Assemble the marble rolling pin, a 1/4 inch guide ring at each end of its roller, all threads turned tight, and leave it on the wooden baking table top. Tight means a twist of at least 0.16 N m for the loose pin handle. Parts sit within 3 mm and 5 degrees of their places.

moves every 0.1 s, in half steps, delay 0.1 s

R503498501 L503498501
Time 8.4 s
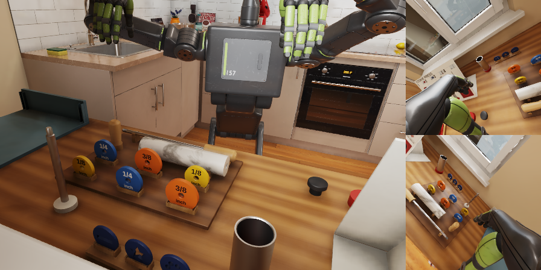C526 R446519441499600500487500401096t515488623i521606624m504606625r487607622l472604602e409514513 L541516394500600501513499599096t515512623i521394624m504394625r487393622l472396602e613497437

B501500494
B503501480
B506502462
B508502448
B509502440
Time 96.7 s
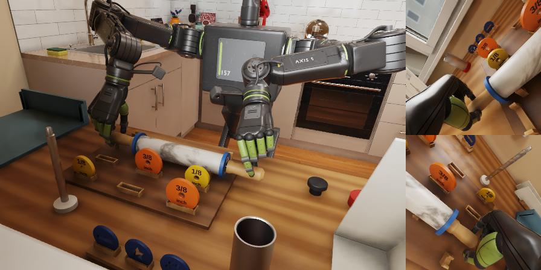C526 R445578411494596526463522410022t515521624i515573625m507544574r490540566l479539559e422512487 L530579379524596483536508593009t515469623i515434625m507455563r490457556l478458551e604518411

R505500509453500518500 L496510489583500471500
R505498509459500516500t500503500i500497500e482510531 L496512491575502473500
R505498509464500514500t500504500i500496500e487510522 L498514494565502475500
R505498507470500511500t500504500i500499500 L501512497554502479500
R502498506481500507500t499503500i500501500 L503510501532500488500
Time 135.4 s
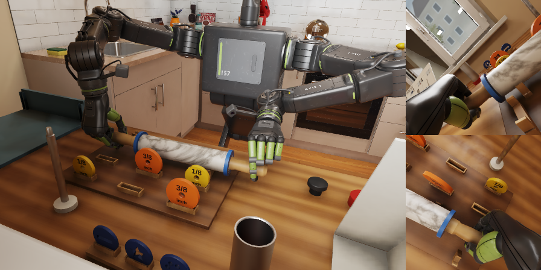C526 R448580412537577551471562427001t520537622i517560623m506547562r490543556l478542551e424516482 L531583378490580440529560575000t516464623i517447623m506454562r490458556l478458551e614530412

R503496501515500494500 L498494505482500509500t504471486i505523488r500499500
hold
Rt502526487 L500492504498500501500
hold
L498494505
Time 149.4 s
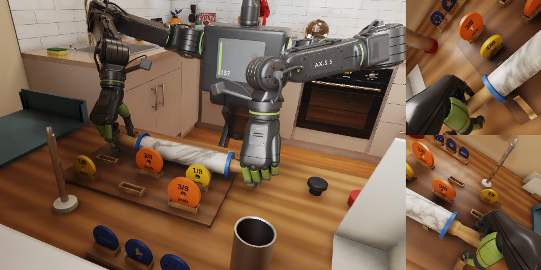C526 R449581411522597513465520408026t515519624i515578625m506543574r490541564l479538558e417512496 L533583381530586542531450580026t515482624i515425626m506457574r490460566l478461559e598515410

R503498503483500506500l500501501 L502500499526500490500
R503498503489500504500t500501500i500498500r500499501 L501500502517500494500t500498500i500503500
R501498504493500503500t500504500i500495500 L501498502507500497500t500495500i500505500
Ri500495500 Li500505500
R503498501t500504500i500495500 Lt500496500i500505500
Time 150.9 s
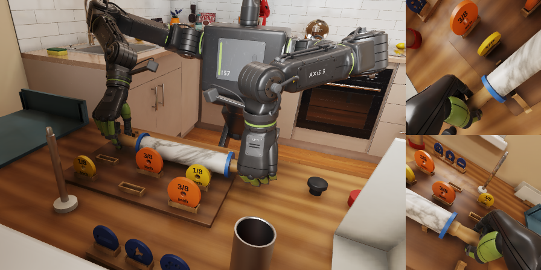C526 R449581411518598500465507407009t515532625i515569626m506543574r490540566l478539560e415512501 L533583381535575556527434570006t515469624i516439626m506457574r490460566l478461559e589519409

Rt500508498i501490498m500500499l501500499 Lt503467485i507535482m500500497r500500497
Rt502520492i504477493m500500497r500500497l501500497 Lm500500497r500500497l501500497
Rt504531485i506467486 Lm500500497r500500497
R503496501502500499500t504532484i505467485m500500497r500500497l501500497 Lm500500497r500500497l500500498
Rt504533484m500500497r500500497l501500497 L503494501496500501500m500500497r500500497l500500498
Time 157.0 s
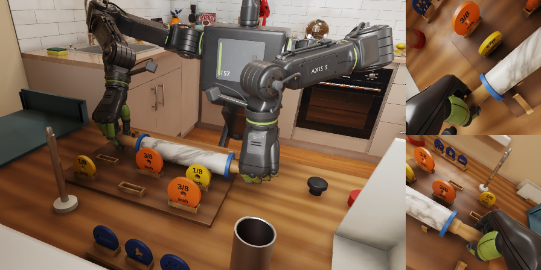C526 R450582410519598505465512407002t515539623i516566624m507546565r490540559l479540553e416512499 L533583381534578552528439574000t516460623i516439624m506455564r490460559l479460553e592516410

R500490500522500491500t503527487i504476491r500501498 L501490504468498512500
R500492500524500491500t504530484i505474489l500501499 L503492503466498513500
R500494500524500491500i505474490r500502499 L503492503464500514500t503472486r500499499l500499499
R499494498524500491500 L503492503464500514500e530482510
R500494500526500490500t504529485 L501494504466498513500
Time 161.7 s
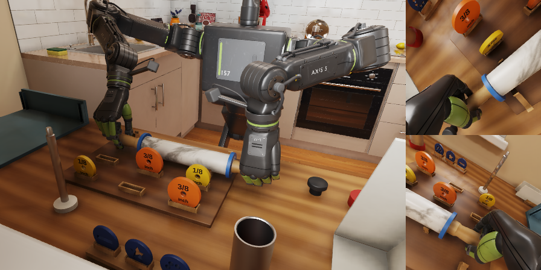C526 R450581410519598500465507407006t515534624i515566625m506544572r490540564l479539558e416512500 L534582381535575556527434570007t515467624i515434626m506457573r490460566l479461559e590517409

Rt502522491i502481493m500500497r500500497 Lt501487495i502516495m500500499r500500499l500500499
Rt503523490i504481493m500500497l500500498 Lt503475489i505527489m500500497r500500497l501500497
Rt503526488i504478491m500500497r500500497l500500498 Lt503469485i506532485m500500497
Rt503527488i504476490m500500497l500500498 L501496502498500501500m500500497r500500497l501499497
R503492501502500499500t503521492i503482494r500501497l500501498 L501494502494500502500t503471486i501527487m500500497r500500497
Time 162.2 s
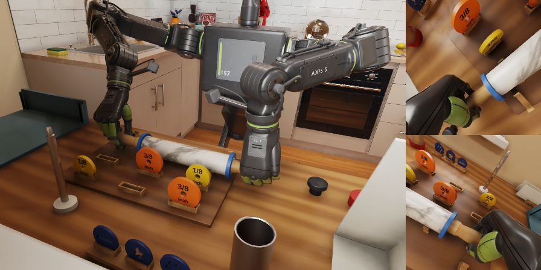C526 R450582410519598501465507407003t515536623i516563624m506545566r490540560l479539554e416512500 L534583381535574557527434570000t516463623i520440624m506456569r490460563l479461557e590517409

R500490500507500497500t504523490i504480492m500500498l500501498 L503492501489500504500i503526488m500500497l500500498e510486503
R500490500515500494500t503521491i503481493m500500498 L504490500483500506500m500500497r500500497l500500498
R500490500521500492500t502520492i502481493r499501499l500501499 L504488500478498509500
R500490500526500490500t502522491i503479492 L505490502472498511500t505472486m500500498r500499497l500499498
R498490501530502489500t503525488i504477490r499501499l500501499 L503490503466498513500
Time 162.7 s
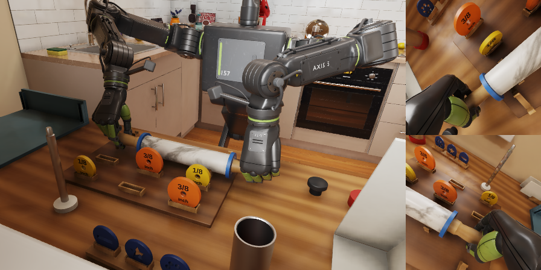C526 R450581410522597511466518408002t516537623i515563624m506546562r490541557l478541552e417511497 L534583381533582548529443577000t515461622i517441624m506454564r490460559l479460554e594514410

R498494501532502488500t504528486i505474488r500502499 L503490501464498514500
R498494501532500488500t504529486e522504457 L503492501464498514500i504523489m500502500r500499499l500499499e535480512
R500496500534500487500 L503492501463498514500
R498494501534500487500 L503492503463498514500t503472486i504520490r500499499l500499499
R498494501533500485500 L503492503463498514500
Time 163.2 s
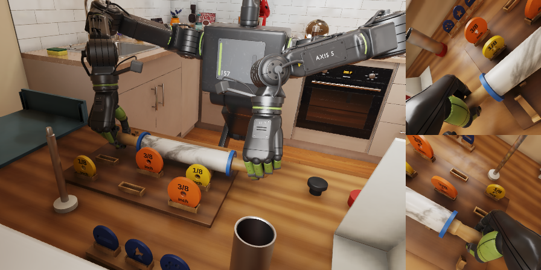C526 R451581411532587537468547417002t516537623i516562624m506546560r490543556l478542551e422512487 L533583380523595521534472590000t517462623i517445623m506453562r490459557l478459552e604509413

R498496501533502485500 L503492501463498516500
R498496501530502489500 L503490501467500515500r500499499
R499496503519502493500
L503492501491498504500
hold
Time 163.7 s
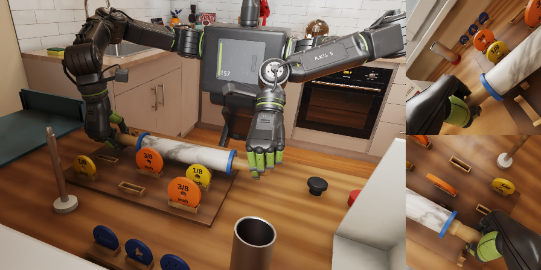C526 R451580411539572557474568432001t516537623i516562624m506545559r490543556l478542551e428517477 L533583380513599496536499593000t517462623i517445623m506453562r490458556l478458551e610509414

R499494503
L500492500
hold
hold
hold
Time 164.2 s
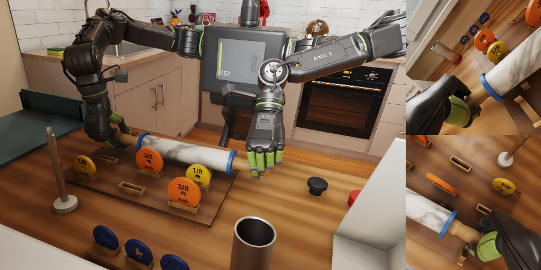C526 R451580411539572558474569432001t516537623i516562624m506545559r490543556l478542551e428517476 L533583380513599495535500594000t517462623i517445623m506453562r490457556l478458551e609509414

R500476504 L501478502498500505500e504490505
R500458504502500499500 L501462502
R500440504500500500500 L502444506498498505500
R496432512498502501500e503468507 L499438513
R483446541491502504500e475464548 L484446538488500507500
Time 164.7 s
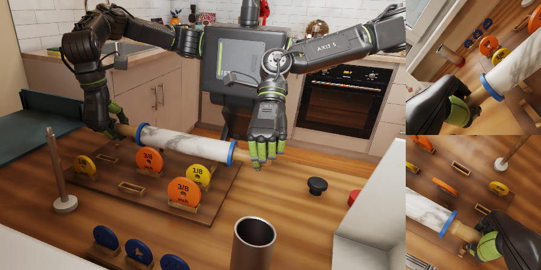C526 R451572411538572557474568432001t516537623i516562624m506546559r490543556l478542551e429514477 L533576380511599495535501594000t517462623i517445623m506453562r490457556l478458551e611506416

R469470570483502506500e447478586 L470468567479500508500
R461488588481502505500e439490609 L461486583476500509500i504519491
R459494590479502506500e445498615 L459492584474500510500
R463496589477502507500e453510618 L461494583476498511500
R467496587477502507500e460522620 L463496583476498511500
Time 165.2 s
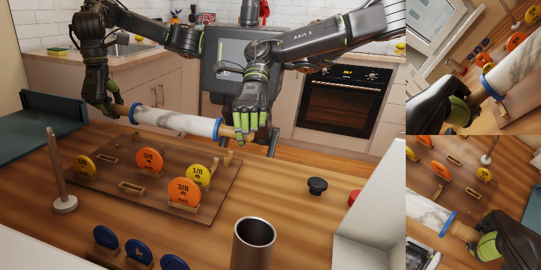C526 R442567430533584544468553422001t516537623i516562624m506546559r490543556l478542551e417508500 L524570398505597477535520591000t517462623i517445623m506453562r490457556l478458551e604500416

R468498585479502506500e468534619 L465500582476500511500
R470506580481502505500e478544611 L467506577478500510500
R480528555486502503500e487546578 L476528554484500508500
R492546529494500502500e493532539 L488548530491500504500
R502546510500500500500 L497550510
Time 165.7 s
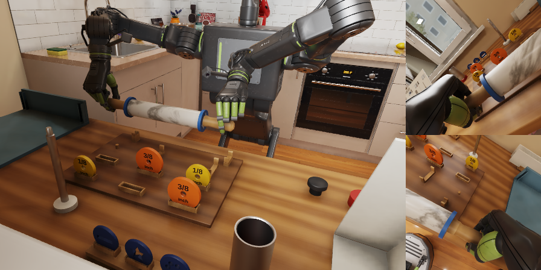C526 R433572449528592527464536414002t515537623i516562624m506546559r490543556l478542551e409518530 L515575416498592460534538586000t517462623i517445623m506453562r490457556l478458551e579500416

R504534500 L503536501499498503500
R506516500 L503516501
hold
hold
hold
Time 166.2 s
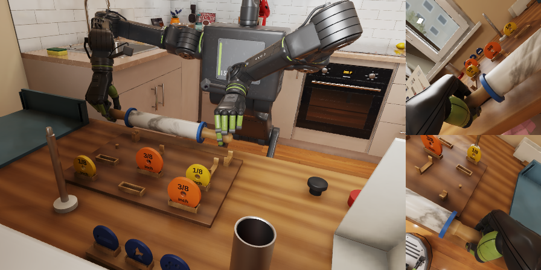C526 R433580449528592527464536414001t515537623i516562624m506546559r490543556l478542551e409521532 L515583416498592460533538586000t517462623i517445623m506453562r490457556l478458551e573506414

R504500499 L503500501
R504506499 L502506499
R504510499 L502510499
R504508500e498512494 L503510501t502471485i503518491
R504508500 L503508503
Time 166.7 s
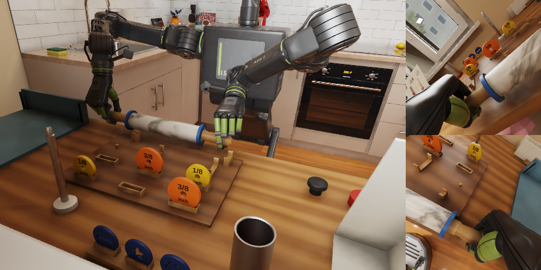C526 R433582449528592527465536414001t515537623i516562624m506546559r490543556l478542551e409521532 L515585416498592460533538586000t517462623i517445623m506453562r490457556l478458551e572508414

R504510500t503523490i503481493m500500502 L501508502t501477490i501514494m500501500
R504504500t501508497i501493498m500500501 L501504502t500492498i496506498
Rt500499500i500501500 Lt500501500i496500500m500499500
Rt500497500i500503500 Lt502503500i499498500m500500501
R503494501t500496500i500503500m500500499 L505500502t502505500i499497499
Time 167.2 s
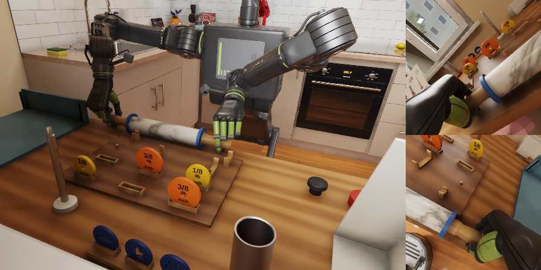C526 R433585449528592527465537414005t515535623i515566624m506546560r490543556l478542551e408523531 L515587416498591460533539586001t515463623i517442624m506453562r490457556l478458551e571510413

Rt500496500 Lt501511501i499491500m500501503r500500503l501502502
Rt500495500i500501500m500499501r500499501l500500501 Lt500514502i499489501m500502505r500501504l500501503
Lt499516503i498489502m500503508r500502507l501502506
Rr500500501 Lt499516502i499497501m500501506r500501504
Lt499516503i500502501m500500503r500500503l500500502
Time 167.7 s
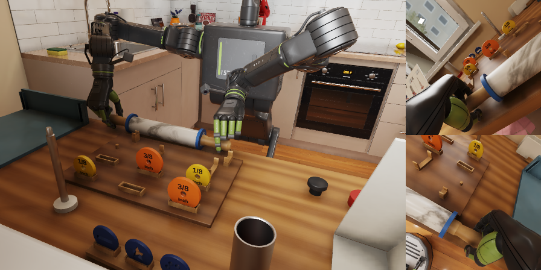C526 R433584449529592527465537414012t515529624i515568625m506545561r490543557l478542551e408523531 L515586416497591459532539586012t516469623i515428625m506456570r490459562l479461556e571510413

Rt500498500m500500502r500500501l500499501 Lt499516503m500500502r500500502l500500502
Rt500497500i500499500m500499506r500499502 Lt499516503i500502500
Rt500497501m500499509r500497504l501498503 Lt499516502m500500502r500500502
Ri500500501m500499509r500499503l501499503 Lt499517502m500500502r500500502l500500501
Ri500501501m500498504l501498504 Lt499517502r500501501
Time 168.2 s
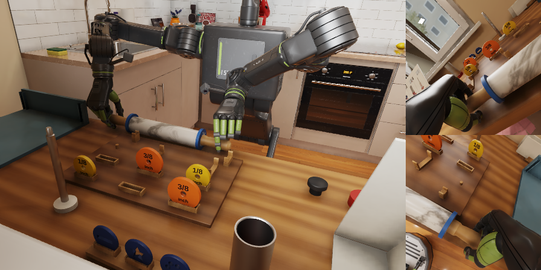C526 R433584449529592528465537414015t515526624i515568625m506543569r490541560l478540554e408523531 L515586416497591459532540586013t515472624i515431626m506456573r490459565l479461559e571510413

Rt500499500m500500502r500500502l501499505 Lt499518502m500501501
R504496500m500501502 Lt499518502
Rm500501502r500500502l500500502 Lt499518502
Rm500501502r500500502 Lt499519502
Rr500500502
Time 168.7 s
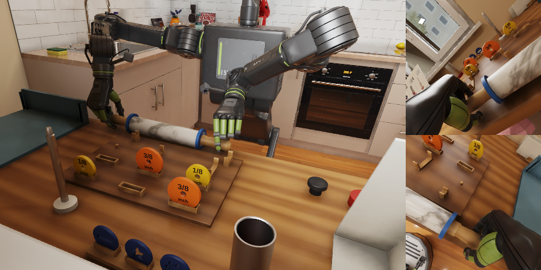C526 R433584449529592528465537414016t515525624i515569626m507543573r490541563l479539559e408523531 L515586415497591459532540586014t515473624i515431626m507457574r490460566l478461559e571509413

Rm499501502r500500502 Lt499519501
Rt500499500i500501500 Lt499521501i500499500
R503496501t500487500i500513500r500499501 L506504504t499534498i500487500
R505492502t500485500i500515500 L504496505500500500500t500540497i500485500
R505492502 L504496505t500539495e497492503
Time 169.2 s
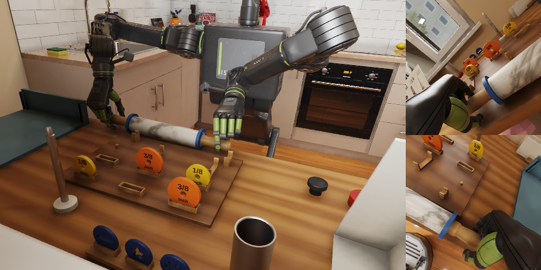C526 R434584449528592528465537414028t515518624i515577626m506544574r490540566l478539559e408523531 L515585415497591459532540586027t514482625i515423626m507457574r490460566l478461559e572509413

R503492501 L506500504t502531495
R500492500 Lt504524495
R499492498m501499500 L503500503t501500500
R499486496 L502486506t499482504
R495474493 L502474512t498480504
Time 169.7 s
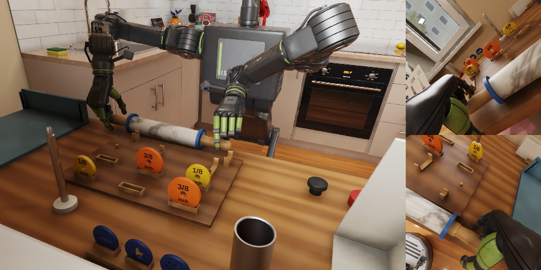C526 R433582449529592528465537414039t515509624i515584626m506544575r490540566l478539559e408523531 L515584416497591459532539586060t516511622i515416625m506457574r490460566l478461559e572508414

R493462492 L504464516t500484502
R489456489 L503458520t500491500
R491452488 L505452518e505468513
R492450490 L504450516e509464514
R495440493 L503438514e519460516
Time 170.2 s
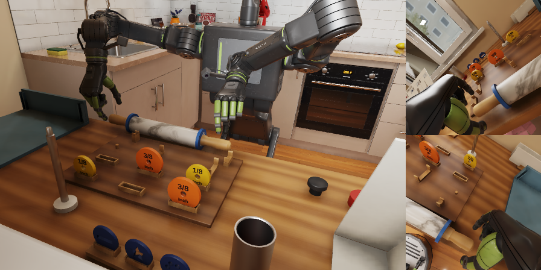C526 R431572446529592527465537414039t515509624i515584626m507543575r490540566l479539559e409520530 L515573420497591459532540586040t515491624i515416625m506457574r490460566l478461559e573502416

R496426495 L504426509e531456518
R499418496 L505420507e536456521
R499422498 L504422505e535460519
R500438500 L501438504e527470515
R500456500 L501456502
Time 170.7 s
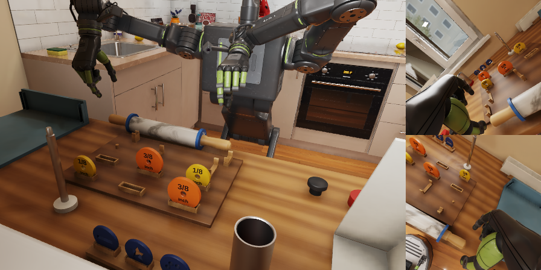C526 R430553445529592527465537414039t515509624i515584626m507543575r490540566l479539559e410514528 L515554422497591459532540586039t515491624i515416625m506457574r490460566l478461559e581491421

R502476499 L503476501
R502488499 L503488501
hold
hold
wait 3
L504500500
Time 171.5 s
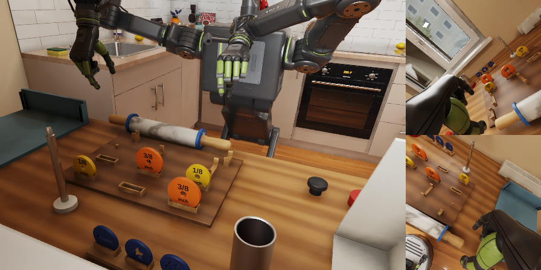C526 R429548445529592528465537414039t515509624i515584626m507543575r490540566l479539559e411512526 L515550422497591459532540586039t515491624i515416625m506457574r490460566l478461559e584488422

hold
L504498500
hold
hold
hold
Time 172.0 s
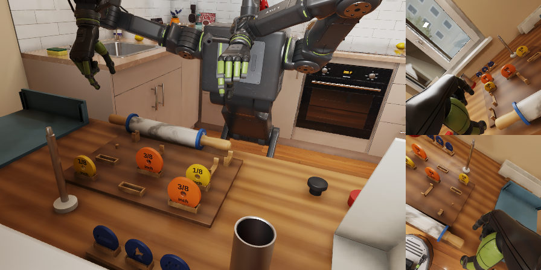C526 R429548445529592528465537414039t515509624i515584626m507543575r490540566l479539559e411512526 L516550422497591459532540586039t515491624i515416625m506457574r490460566l478461559e584488422

hold
hold
hold
hold
hold
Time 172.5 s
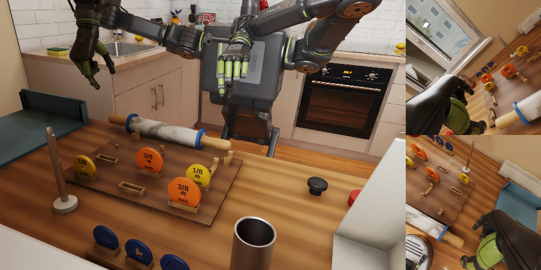C526 R429548445529592528465537414039t515509624i515584626m507543575r490540566l479539559e411512526 L515550422497591459532540586039t515491624i515416625m506457574r490460566l478461559e584488422

done
